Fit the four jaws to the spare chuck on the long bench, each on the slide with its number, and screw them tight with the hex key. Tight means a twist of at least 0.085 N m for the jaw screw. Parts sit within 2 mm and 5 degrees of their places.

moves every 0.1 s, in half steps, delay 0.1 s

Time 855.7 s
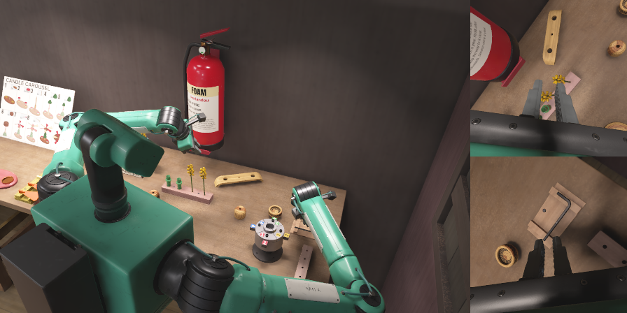C535 R571750507515590541532535412013e581714393 L471704554537582544518540410019e363683550

R505530504518560526500
R503532505518558526500
R501530502516550523500
R502524501514538518500
R500512500507522510500
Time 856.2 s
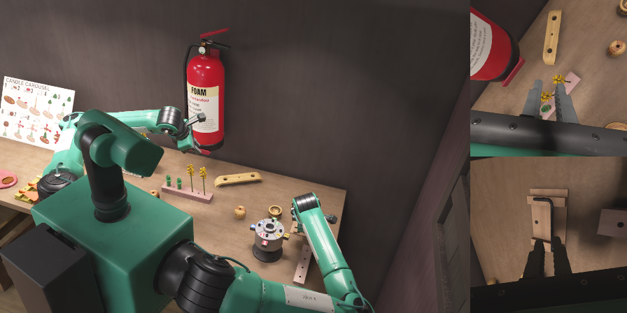C535 R572760508517587547474550417013e577723391 L471704554537582544518540410019e363683550

hold
hold
hold
R501516504
R504532509
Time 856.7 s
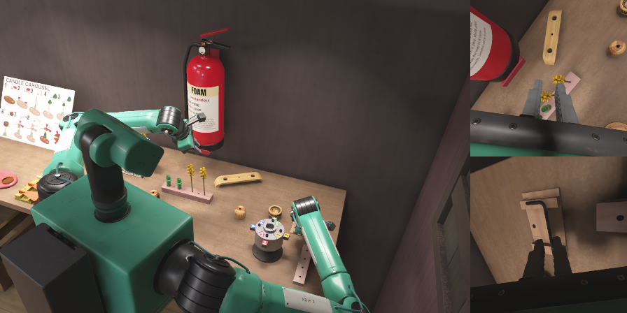C535 R572760508517586547470550419013e576724391 L471704554537582544518540410019e363683550

R505534512500502500500
R503522511
R502510507
hold
hold
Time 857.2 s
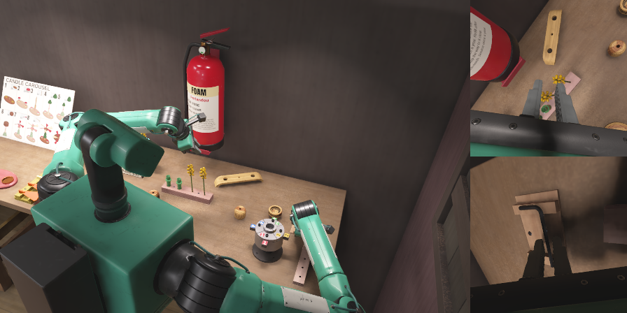C535 R574767511518587547470550419013e575727393 L471704554537582544518540410019e363683550

hold
hold
R499498498500500500487
hold
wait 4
R498476499504492501500e509486496 L505484489498498501500
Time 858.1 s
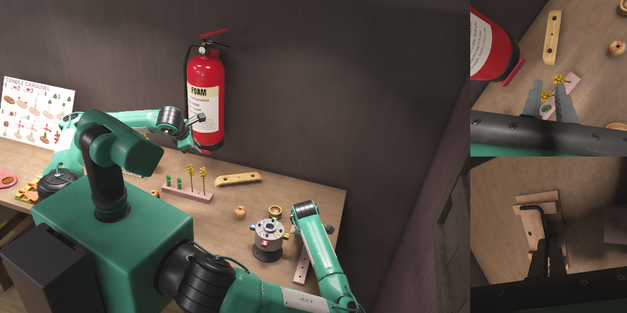C535 R573767511518587547470550419004e575727393 L471704554537582544518540410019e363683550

R494450500509482505500 L513470477496496501500
R490430499521466508500 L532464451493494502500
R483424495533450509500 L548468430490494506500
R480424488539442509500 L559476415488492507500
R476426483542440506500 L561484409486490506500e613478503
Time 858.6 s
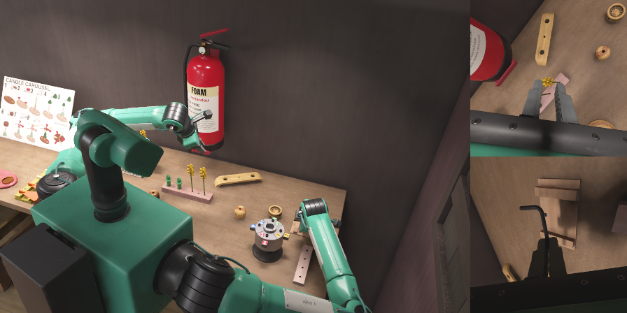C535 R571752511497577564490563423004e579720382 L479697543533586540521535409019e381678553

R470430479543442502500 L561490409484490506500e605460496
R466434474544444498500 L560494411483490508500e601444489
R464440467547446494500 L558496410483490508500e597438481
R465446463550448491500 L559498408483490508500e598452475
R462454458551450487500 L559500408483490508500e593454470
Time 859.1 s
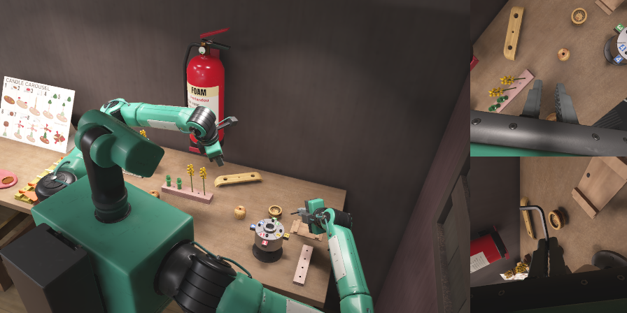C535 R563736504461548578523588458004e577721368 L496695519524593530528523407019e408665549

R461460454552452483500 L559502408483490508500e593460464
R458464451553454482500 L558502410483490510500e594476460
R458468451553458480500 L558504410483490510500
R458474449556462476500e463554492 L560506411485490508500
R459478447558464472500e460554493 L558510410485492508500
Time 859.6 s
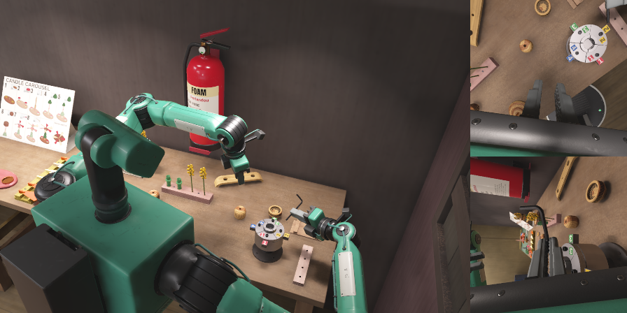C535 R554726492435520573544588516004e569732362 L513697495513598517535511407019e434659538

R457482444558468471500 L559510408485492508500
R458486443559472469500 L558512410485492508500
R458490443559476469500 L558516410487492509500
R458494441559480467500 L555522416488492507500
R455496438561484467500 L544524433490494506500
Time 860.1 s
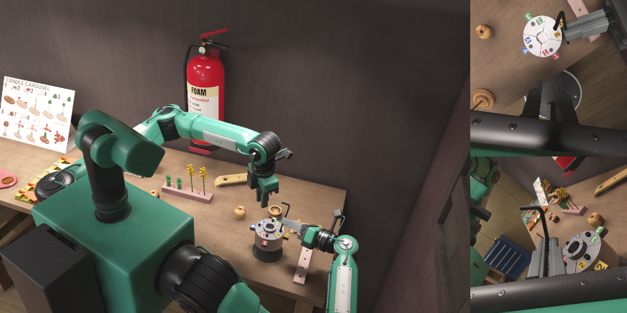C535 R544723477421505561554551567004e559743357 L529701471503600505542503409019e456662521

R455500440559488467500 L527524456493496504500
R459502447552494471500 L510514480
R468504458540496476500 L499504496
R480502476523498486500
R492498492
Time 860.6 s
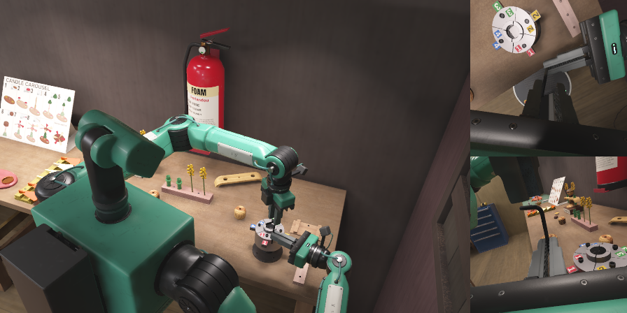C535 R534723463417500556556501583004e548750349 L535705463500600500544500410019e460664517

hold
hold
hold
R496498499 L496498499
L494498498
R494498500 L494498500
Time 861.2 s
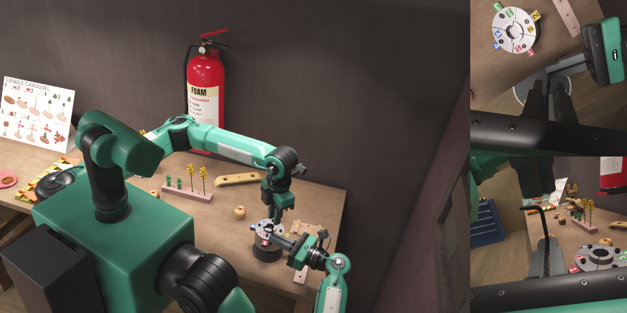C535 R534723463417500556556500583004e548750349 L535705463500600500544500410019e460664517

L494498500
hold
hold
L494512498
L491528495
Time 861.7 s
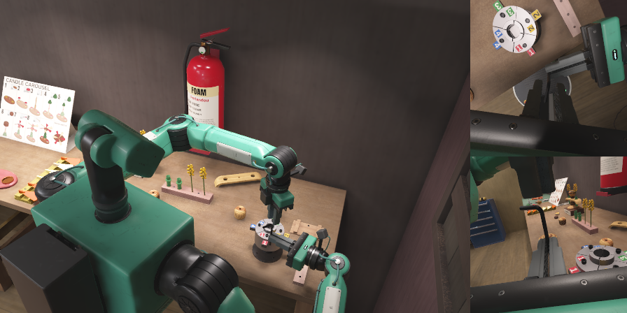C535 R534723463417500556556500583004e548750349 L534705463500600500544500410019e460665517

L491536495
L494532498
L498520501
hold
L496498499
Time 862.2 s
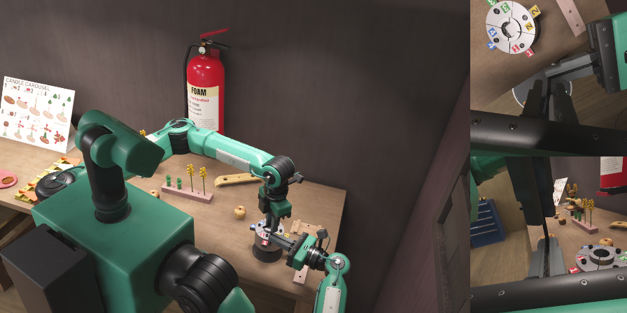C535 R534723463417500556556500583004e548750349 L533713462500600500544500410019e460668518

hold
L496498499498500499481
hold
L498498499500500500500
hold
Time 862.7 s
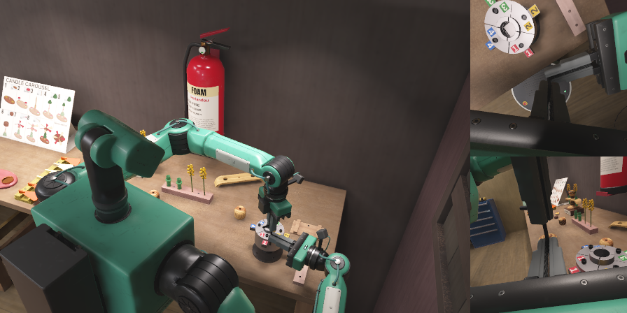C535 R534723463417500556556500583004e548750349 L533713462500600499544499410004e460669518

hold
hold
R496498499500500500520
hold
hold
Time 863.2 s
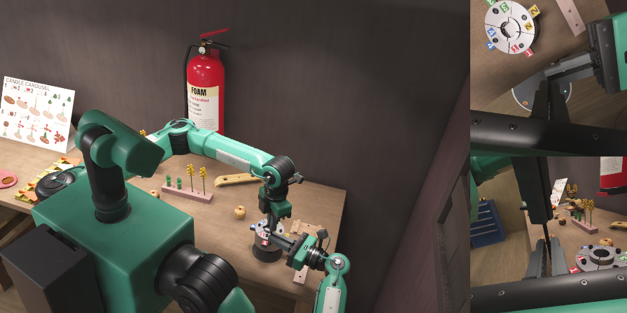C535 R534723463417499556556500583024e548750349 L533713462500600500544500410004e460669518

hold
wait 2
L483498516
L472498532500494500500
L476498541500462500500
L486496542500430500500
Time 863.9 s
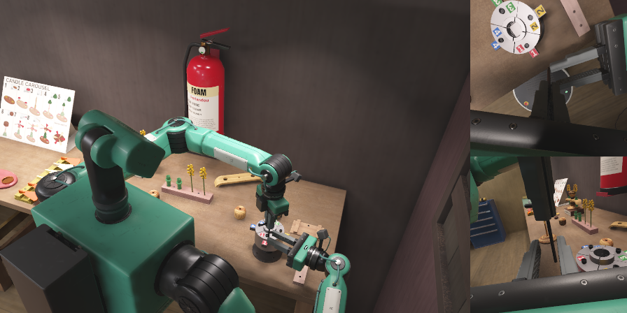C535 R534723463417500556556500583024e548750349 L530713467500600500548500412004e456668523

L497498539500410500500
L503498534500402500500
L507500533500400500500
L508502531500404500500
L509506527500416500500e499510502
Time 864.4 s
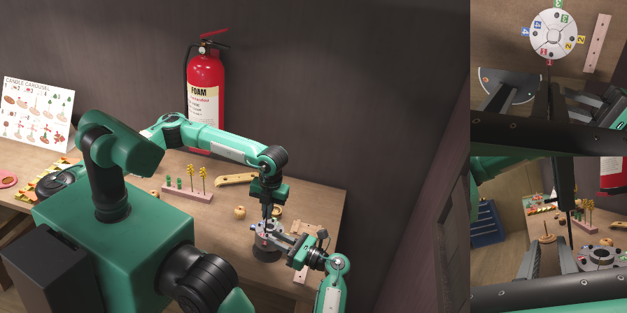C535 R534723463417499556556500583024e548750349 L531713477500600500598500478004e452667526

L507508519500436500500e502508499
L504506509500464500500e502504499
R498498499 Le502504499
hold
hold
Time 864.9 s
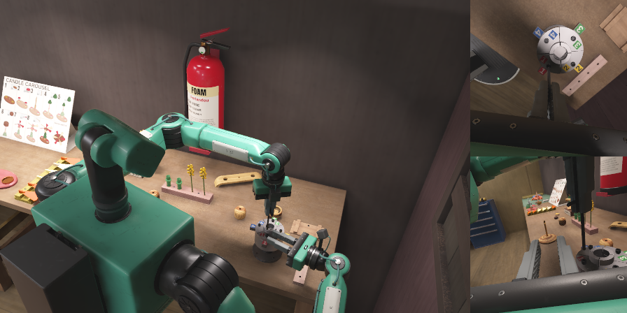C535 R534723463417500556556500583024e548750349 L533715480500600500598500518004e452668526

L497502495501500498500
L498510493
L498516493
L497520497
L496522499
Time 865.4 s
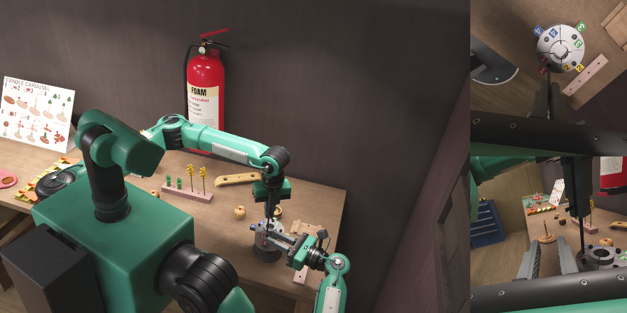C535 R534723463417499556556500583024e548750349 L533717479500600500598500517004e453670526

L496522501500508500500
L496514501500546500500
L496504499500588500500
L494502498502608501500
L496502499502612501500
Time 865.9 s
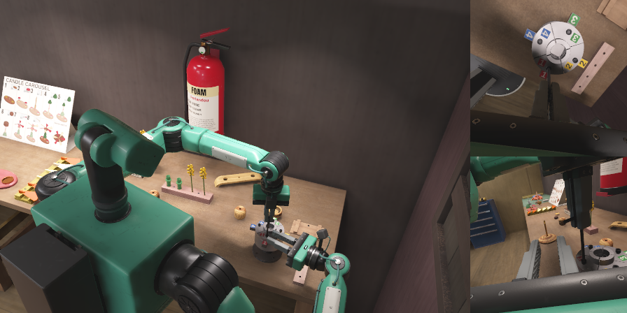C535 R534723463417500556556500583024e548750349 L533721479501600500597499475004e452672526

L496502499500614500500
L496502501499614502500
L496502501500614500500
L496502501500614500500
L496502499500614500500
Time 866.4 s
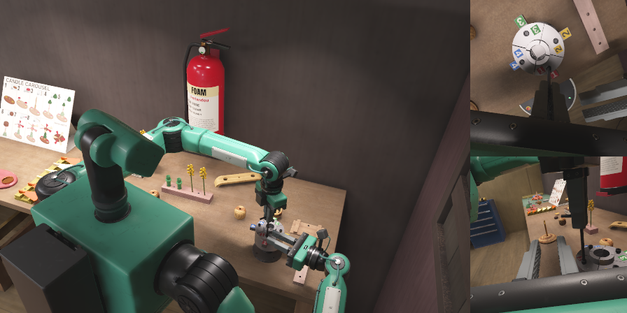C535 R534723463417500556556500583024e548750349 L533721480500600500528500404004e452672527

L496502499500614500500
L498502499500614500500
L498502499500614500500
L498502499500614500500
L498502499500614500500
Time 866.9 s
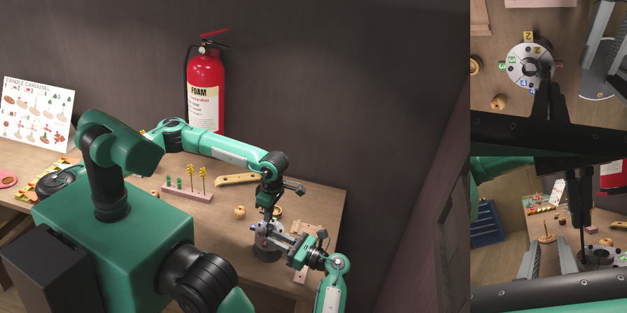C535 R534723463417500556556500583024e548750349 L533721480500600501432501427004e452673527

L498502499500612500500
L499502498499612502500
L499502498499614502500e505514495
L499502498500614500500
L499502498498614499500
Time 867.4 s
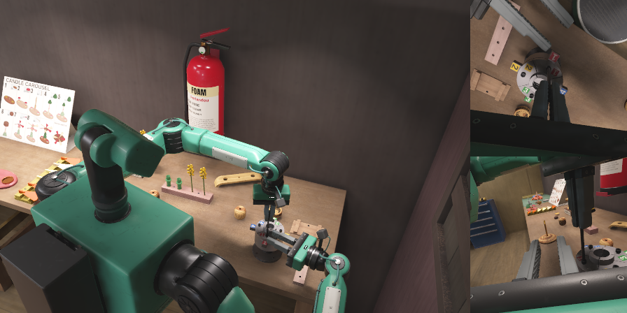C535 R534724463417500556556500583024e549751349 L533721480500600501402500521004e453674526

L499502498499614502500
L497502497499614502500
L497502497500614500500
L497502497500614500500
L497502497499606502500
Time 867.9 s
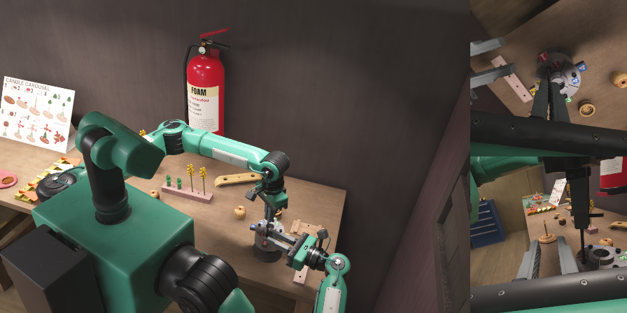C535 R534723463417500556556500583024e549751349 L533721480501600501468500595004e453674526

L497502497499568502500
hold
hold
hold
L496492499500496500500
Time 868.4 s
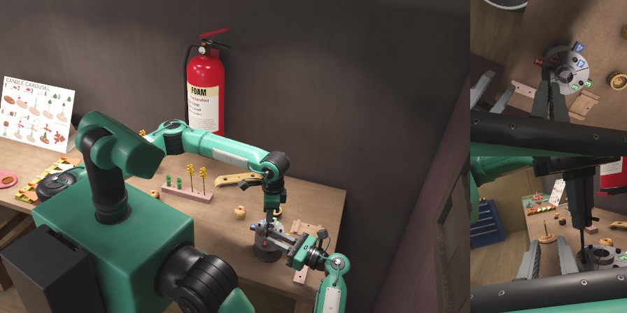C535 R534723463417500556556500583024e549751349 L534721480501600500508500600004e453674526

L496484499500482500500
L496484499498446499500
L496492499498412499500
L496498501500394500500
L496498501500392500500
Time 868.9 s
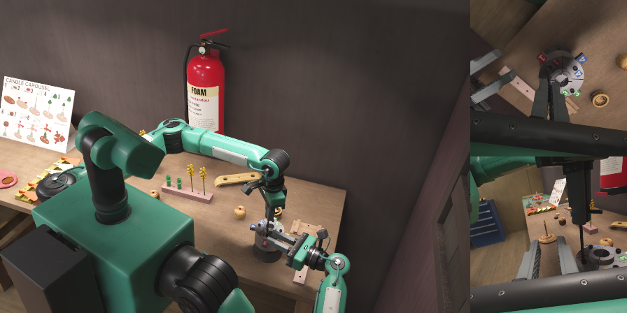C535 R534723463417500556556500583024e549751349 L533719480500600500453500588004e453673526

L496498501498392499500
L496498501498390499500
L496498501500390500500
L496498499500390500500
L496498499501390498500e502506499
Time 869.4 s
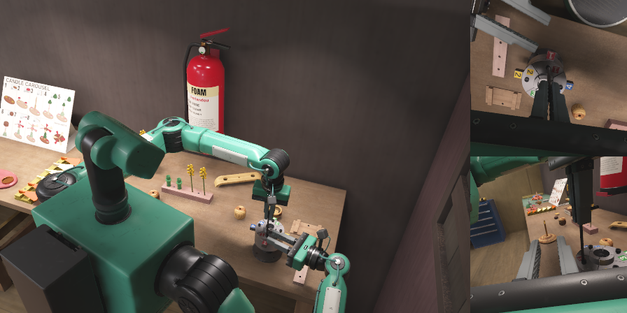C535 R534723463417500556556500583024e549751349 L533719480500600500400500508004e452672526

L494498498501390498500
L494498498498392499500
L496498499498392499500
L496498499500390500500
L496498499500390500500
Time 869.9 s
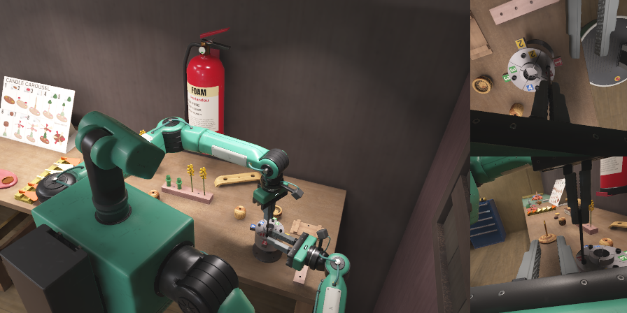C535 R534723463417500556556500583024e549751349 L533719480500600500440500420004e452672526

L497498497500390500500
L497498497500390500500
L497498497500390500500
L496498499501392498500
L496498499501392498500
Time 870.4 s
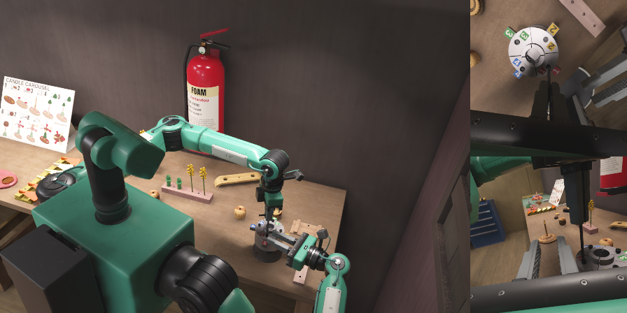C535 R534723463417499556556500583024e549751349 L533719479500600500536500407004e452670526

L498498499500390500500
L499498498498390499500
L499498498498390499500
L498498499500390500500
L498498499500390500500e505502497
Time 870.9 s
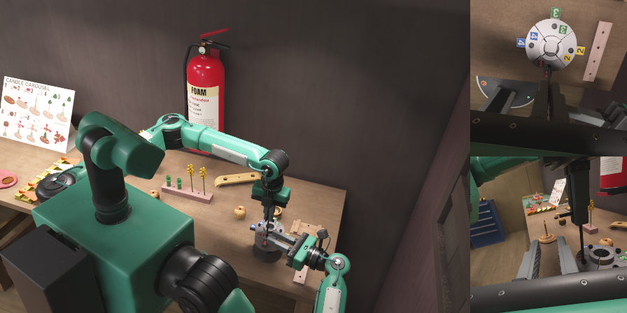C535 R534723463417500556556500583024e549751349 L533719479500600500598500480004e452668526

L498498499500390500500
L498498499500398500500
L498498499500436500500
L498498499500476500500
hold
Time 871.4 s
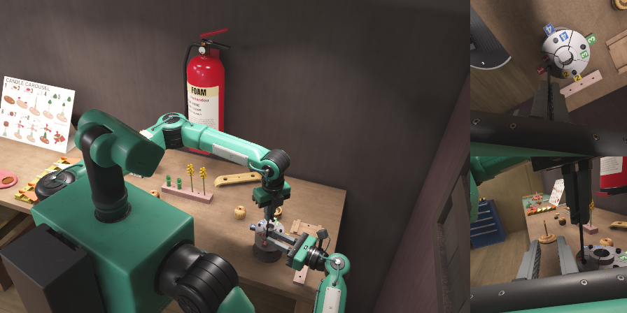C535 R534723463417499556556500583024e548750349 L533719479500600500588500547004e453668526

hold
L498506501
L498512501501508498500
L498510499501546498500
L496504499500586500500
L496500499500606500500
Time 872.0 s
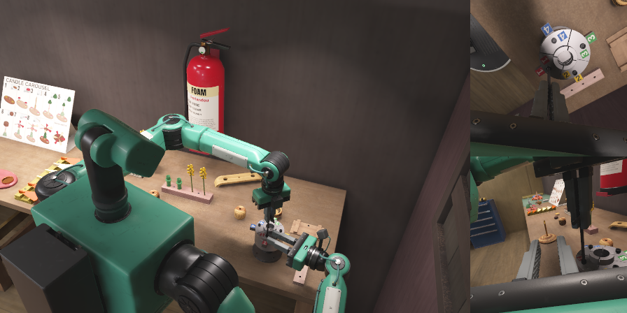C535 R534723463417500556556500583024e548750349 L533721479500600500596500527004e452669526

L496500499500612500500
L496500499500612500500
L496500501501610498500
L496500501501610498500
L496500501501612498500
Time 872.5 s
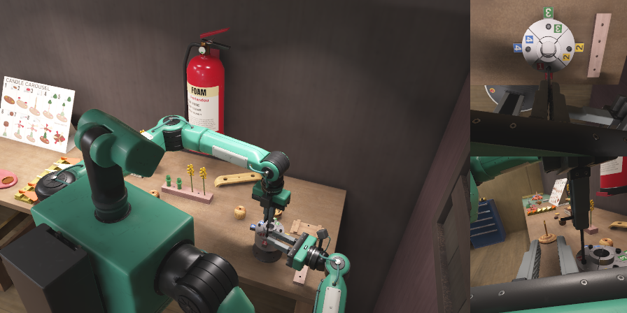C535 R534723463417500556556500583024e548750349 L533721479500600500574500433004e452671526

L498500501502612501500
L498500499502610501500
L498500501501610498500
L498500501501612498500
L498500501500612500500
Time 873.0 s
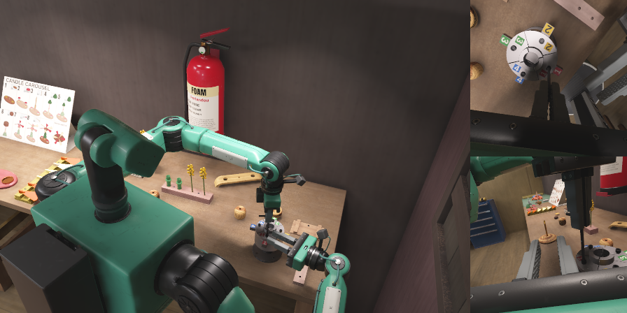C535 R534723463417500556556500583024e548750349 L533721480500600500481500402004e452672527

L500500500500610500500
L500500500500610500500
L498500499501610498500
L498500499501610498500
L500500500500612500500
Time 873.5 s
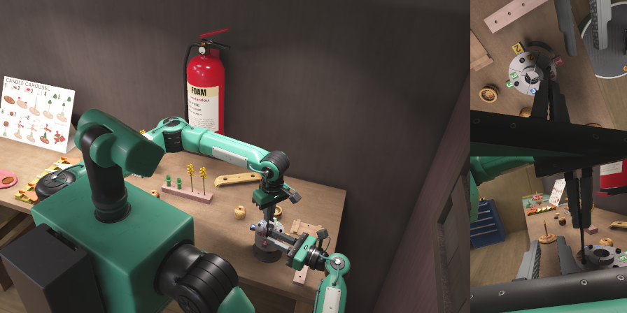C535 R534723463417500556556500583024e548750349 L533721480500600500407500464004e452672527

L501500498500612500500
L499500498500610500500
L499500498501610498500
L499500498500612500500
L499500498500612500500
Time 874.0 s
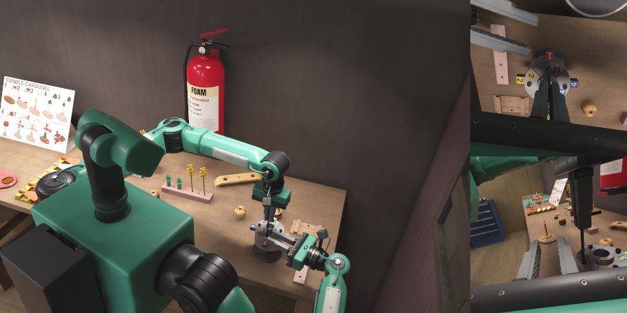C535 R534723463417500556556500583024e548750349 L533721480500600500420500561004e453673526

L499500498500610500500
L499500498500610500500e500514500
Re503504505 L497500497500604500500
L497500497500566500500
hold
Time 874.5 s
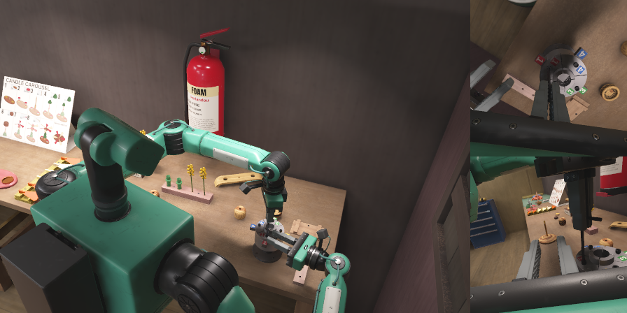C535 R534724463417500556556500583024e548751349 L534721480500600500504500600004e453675526

hold
hold
L496492499500494500500
L498484499498482499500
L498484501498446499500
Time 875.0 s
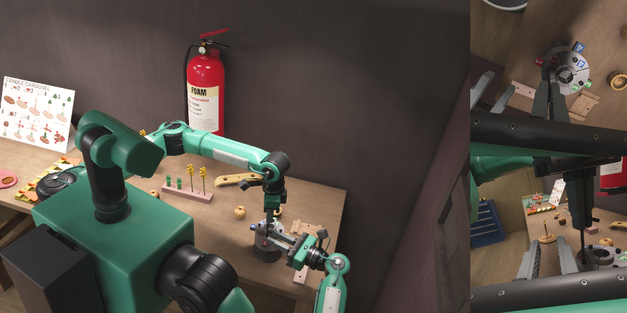C535 R534723463417500556556500583024e548751349 L534721480500600500506500600004e453674526

L496492501500412500500
L496498501500394500500
L496498501500390500500
L496498501500390500500
L496498501501392498500
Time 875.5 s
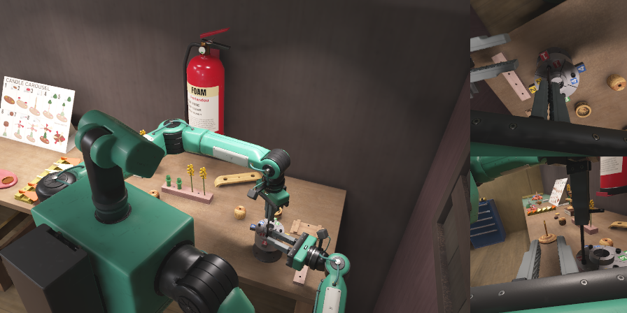C535 R534723463417500556556500583024e548750349 L534719480500600500429500570004e453673526

L496498501501392498500
L494498498498390499500
L494498498498390499500
L496498499500390500500
L496496499500390500500
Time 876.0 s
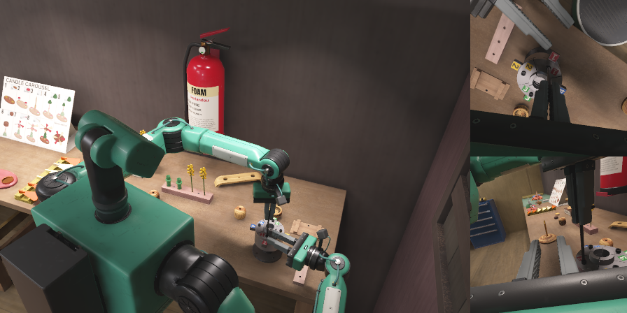C535 R534723463417500556556500583024e548751349 L533720480500600500402500478004e452672526

L497498497501390498500
L496498499501390498500
L496498499500392500500
L496498499498392499500
L497498497500390500500
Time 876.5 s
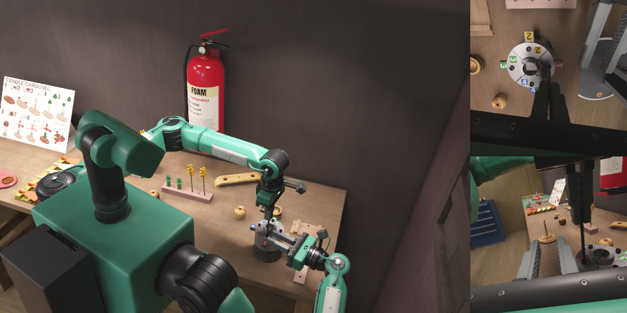C535 R534723463417500556556500583024e548751349 L533719480500600500466500406004e452671526

L497498497500390500500
L497498497500390500500
L497498497498390499500
L498498499501390498500
L498498499500392500500
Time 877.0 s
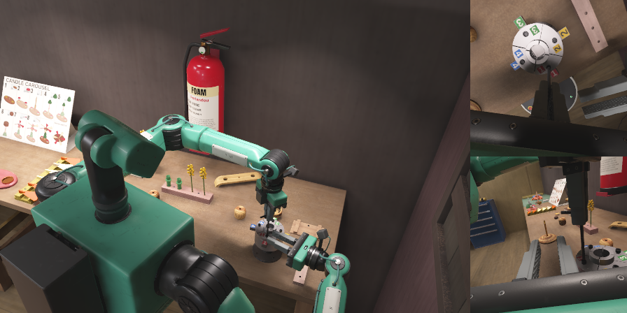C535 R534723463417499556556500583024e548751349 L533719479500600500562500421004e452669526

L499498498500392500500
L498498499500390500500
L498498499500390500500
L498498499498390499500
L498498499498398499500
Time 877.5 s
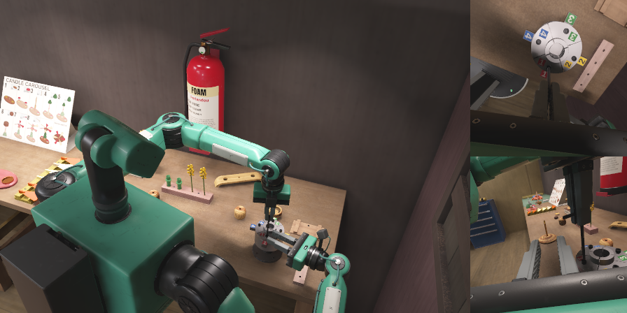C535 R534723463417500556556500583024e548751349 L533719479500600500599500510004e452667526

L498498499500436500500
L498498499500476500500
hold
hold
L496506501
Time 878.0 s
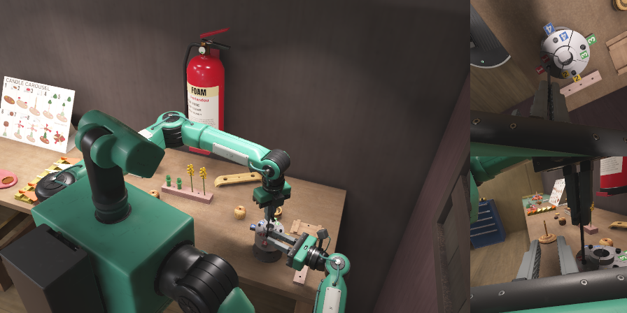C535 R534723463417499556556500583024e548751349 L534720479500600500588500547004e452666526

L496512499502508499500
L496510499502544499500
L496504499502586501500
L496500499500606500500
L496500501500610500500
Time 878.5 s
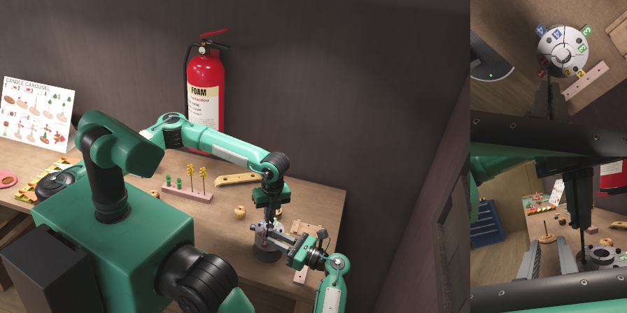C535 R534723463417500556556500583024e548750349 L533721479500600500600500497004e453668526

L496500501500610500500
L496500501500610500500
L496500501502610501500
L496500501502612501500
L496500501500612500500
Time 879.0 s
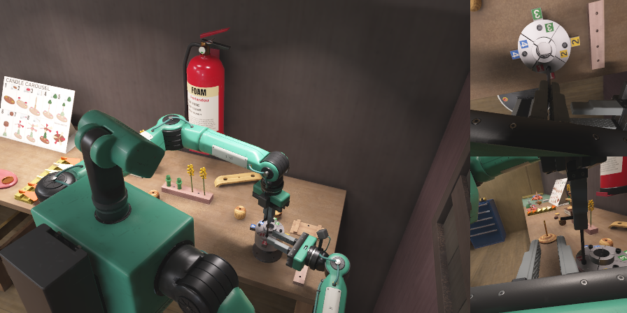C535 R534723463417500556556500583024e548751349 L533721479500600500559500419004e452670526

L498500501500610500500
L498500501500610500500
L498500501501610498500
L498500501501610498500
L498500499500612500500
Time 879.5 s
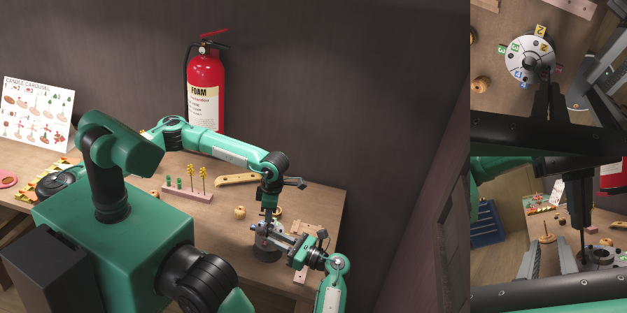C535 R534723463417500556556500583024e548751349 L533721480500600500462500407004e452671527

L500500500500612500500
L500500500500610500500
L498500499500610500500
L498500499501610498500
L498500499500610500500
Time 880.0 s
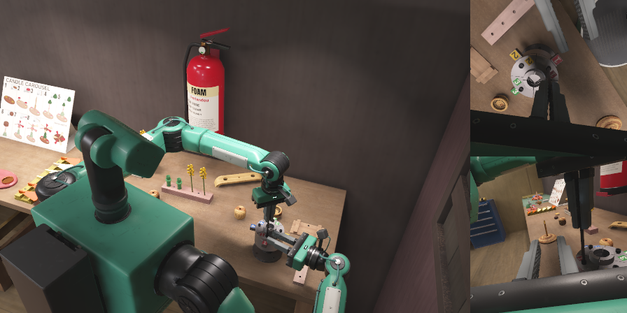C535 R534723463417500556556500583024e548751349 L533722480500600500401500484004e452672526

L501500498500612500500
L499500498500612500500
L499500498500610500500
L499500498500610500500
L499500498500610500500
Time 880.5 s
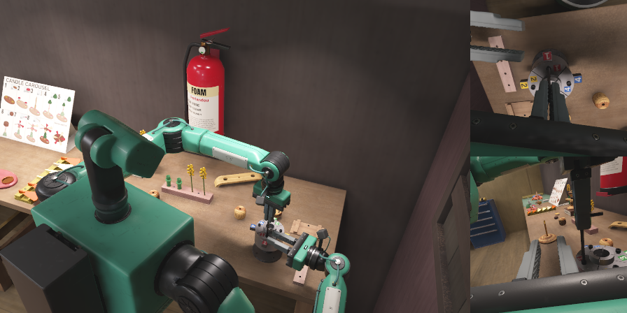C535 R534723463417500556556500583024e548751349 L533722480500600500434500575004e453673526

L499500498500612500500
L497500497500604500500
L497500497500566500500
hold
hold
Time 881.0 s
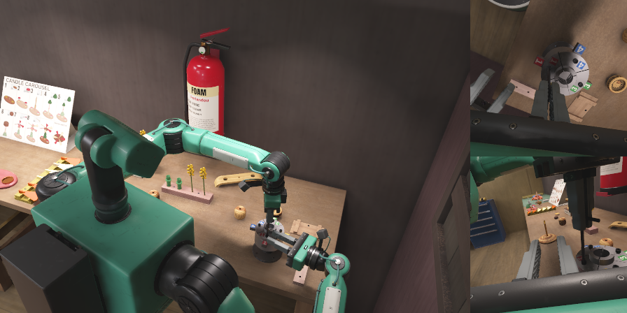C535 R534723463417500556556500583024e548750349 L534722480500600500508500600004e453673526

hold
L496492499500494500500
L496484499500482500500
L496484499500446500500
L498492501501410498500
